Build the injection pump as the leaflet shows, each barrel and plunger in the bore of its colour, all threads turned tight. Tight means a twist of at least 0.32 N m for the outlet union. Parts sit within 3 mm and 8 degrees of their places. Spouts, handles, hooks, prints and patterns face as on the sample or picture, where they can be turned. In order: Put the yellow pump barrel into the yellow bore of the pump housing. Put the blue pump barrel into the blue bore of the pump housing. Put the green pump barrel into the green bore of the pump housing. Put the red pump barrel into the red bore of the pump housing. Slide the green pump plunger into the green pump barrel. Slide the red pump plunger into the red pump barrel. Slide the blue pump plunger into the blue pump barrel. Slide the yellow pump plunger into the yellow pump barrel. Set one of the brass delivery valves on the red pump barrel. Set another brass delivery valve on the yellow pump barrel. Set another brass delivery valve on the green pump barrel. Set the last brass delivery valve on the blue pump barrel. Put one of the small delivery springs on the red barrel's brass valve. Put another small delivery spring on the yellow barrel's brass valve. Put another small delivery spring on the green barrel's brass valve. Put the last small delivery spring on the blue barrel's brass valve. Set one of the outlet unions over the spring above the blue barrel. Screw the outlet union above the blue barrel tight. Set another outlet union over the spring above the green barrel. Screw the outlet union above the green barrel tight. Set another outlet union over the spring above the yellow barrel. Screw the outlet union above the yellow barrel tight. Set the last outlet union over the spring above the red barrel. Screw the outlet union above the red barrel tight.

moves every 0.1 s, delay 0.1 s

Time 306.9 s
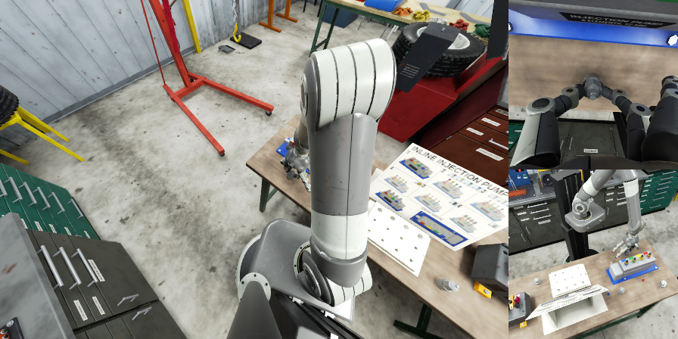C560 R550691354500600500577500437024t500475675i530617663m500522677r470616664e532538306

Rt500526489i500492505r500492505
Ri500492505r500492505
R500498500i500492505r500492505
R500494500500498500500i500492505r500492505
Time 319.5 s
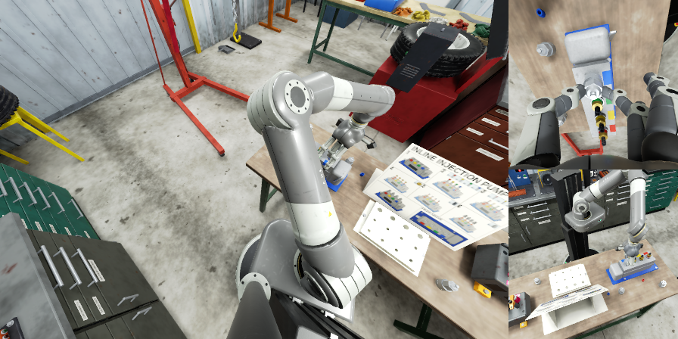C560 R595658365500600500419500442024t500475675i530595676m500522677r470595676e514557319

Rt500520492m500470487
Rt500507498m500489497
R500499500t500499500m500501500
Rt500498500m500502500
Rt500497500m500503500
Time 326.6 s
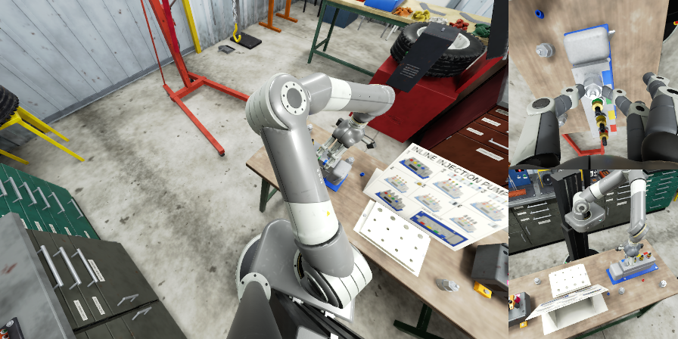C560 R595658365500600500418499442026t500474676i530594676m500523678r470595677e513558320

Rt500497499m500502499
Ri500502499m500503500r500502499
Rt500499500i500511495r500511494
Rt500499500i500520489r500517491
R501498499t500499501r500517490
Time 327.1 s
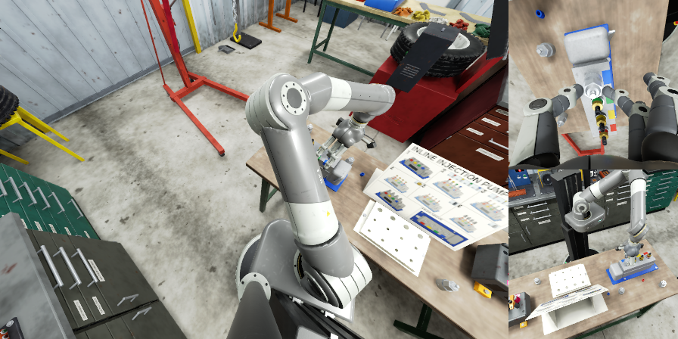C560 R595658365500600500419500442033t500470675i530597675m500527678r470597675e513558319

R501497499i500516490m500501500r500516489
R500494500i500512491r500513490
R500492501500498500500i500510492m500501500r500511491
R500494500500487500500
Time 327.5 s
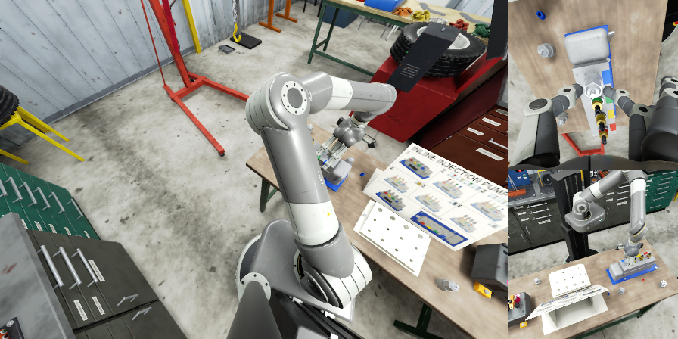C560 R595656365500600500419500442036t500469676i530620662m500528678r470617663e513557319

R500498499500474500500i500503497r500504497
R500500499500460500500i500503497
R500500500500450500500i500503497
R500500500500447500500i500503497
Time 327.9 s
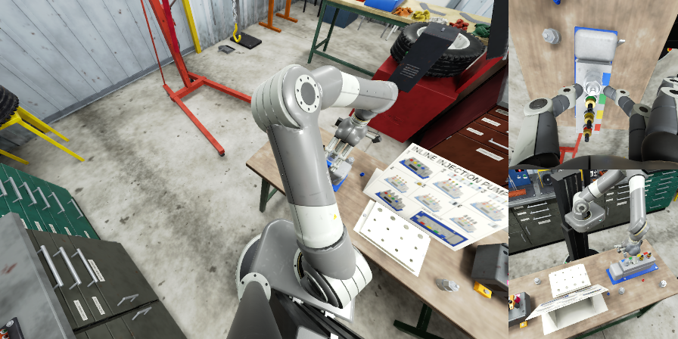C560 R595655365500600500438500421036t500469676i530620661m500529678r470625657e517551315

R500500500500447500500i500503497
R500500500500446500500
R500499500500446500500i500503497
R500499500500446500500
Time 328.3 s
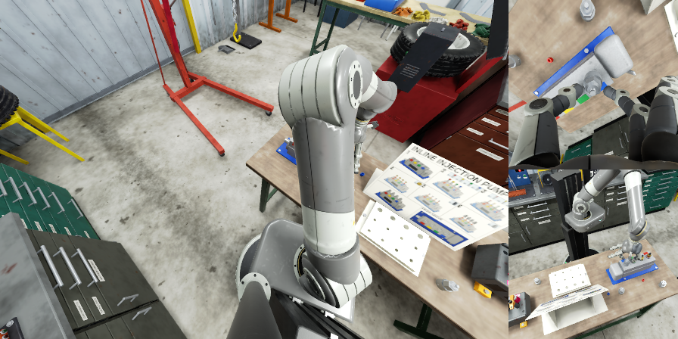C560 R595655365500600499526499403036t500469676i530617664m500529678r470625657e528540308

R500500500500447501500
R500500500500447501500
R501500500500446500500i500506495
R500499500500446500500
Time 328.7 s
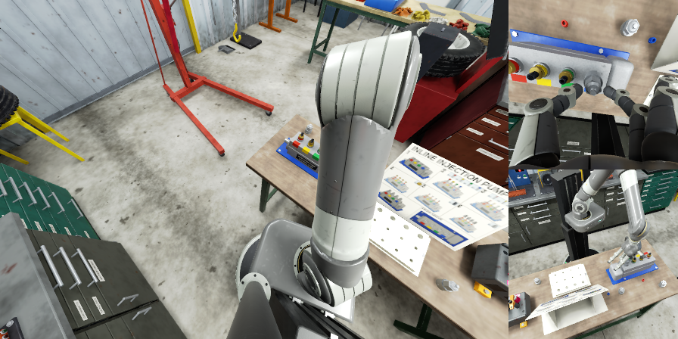C560 R595655365500600500589500454036t500469676i530615665m500529678r470625657e539534302

R500499500500446500500
R500500500500447500500i500505496
R500500499500447501500i500505496
R500500500500446501500i500505496
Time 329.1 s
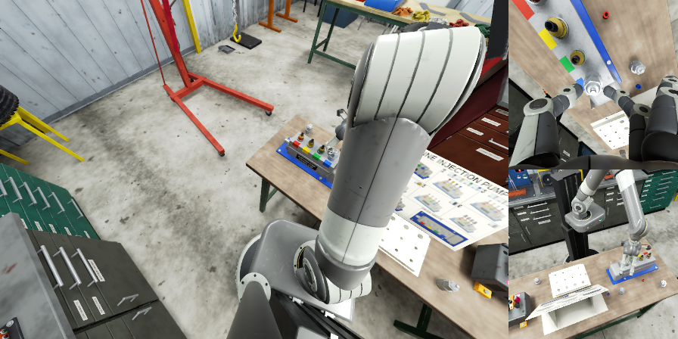C560 R595655365501600500594499535036t500469676i530619662m500529678r470625657e547531298

R500500500500446500500i500504496e510497495
R500500500500447500500i500503497
R500500500500448500500
R501500500500456500500
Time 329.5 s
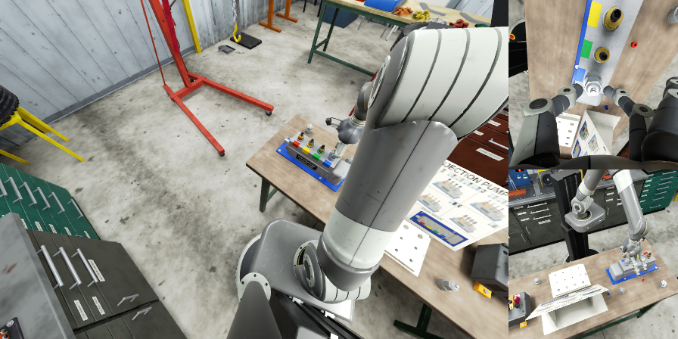C560 R595655365500600500537500593036t500469676i530623658m500529678r470625657e552530296

R500501499500468500500
R500504500500483500500
R500508500t500504500m500496500
R500508500t500505500m500495500
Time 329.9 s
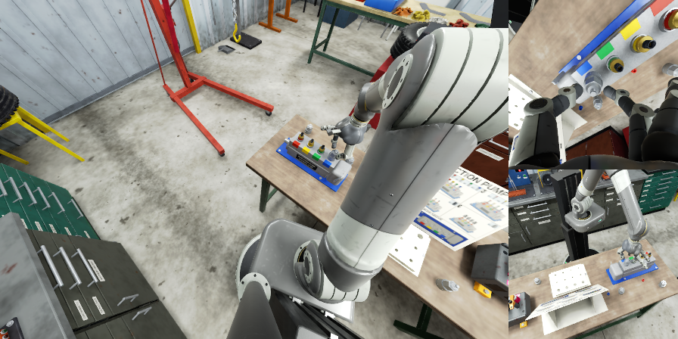C560 R595656365500600500487500599036t500469676i530624657m500529678r470625657e556529295

R500504500500500500500t500505500m500495500
R500501500t500505500m500495500
R500501500500502500500t500501500m500498500
R500501500500514500500t500510496i500497503m500483494r500498502
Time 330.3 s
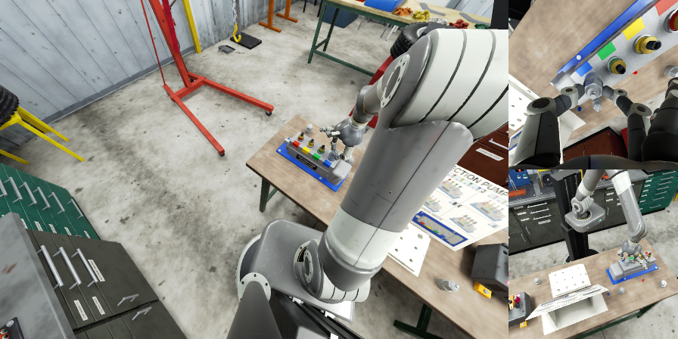C560 R595658365500600500486500599028t500473676i530624657m500525678r470625657e556530296

R500501500500527500500t500520492i500493506m500468486r500494505
R500501500500540501500t500528487m500459478r500492507
R500500500500550500500t500527488i500492506m500460479r500492507e486503506
R500500500500553500500t500527488i500492506m500459479r500492506
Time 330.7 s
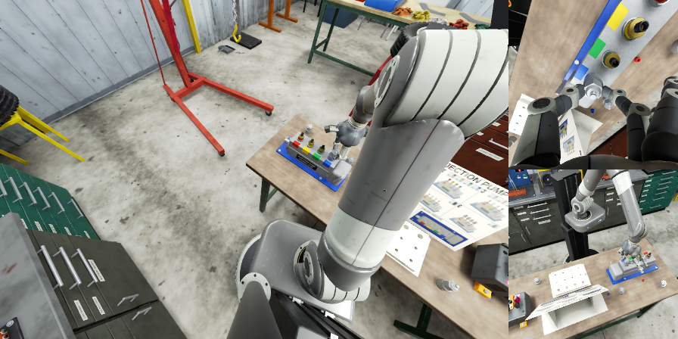C560 R595658365500600500525500597024t500475675i530619662m500523678r470620661e554530297

R500500500500554500500i500492506r500492506
R500499500500554500500i500492505r500493505
R500499500500554500500i500492505r500492505
R500500500500554500500i500492505r500495503e481506510
